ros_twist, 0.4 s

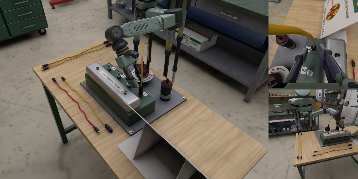R 789 269 175, 10 58 -81, 98 -19 -1, 35. Base. Camera 1499 670 864, -64 -38 -67, -52 86 1

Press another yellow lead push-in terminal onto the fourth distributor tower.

twist: {linear: {x: -0.094, y: -0.143, z: 0.063}, angular: {x: -0.03, y: 0.00, z: 0.00}}
gripper: {position: 0.036}
cmd_vel: {linear: {x: 0.000, y: 0.000}, angular: {z: 0.000}}
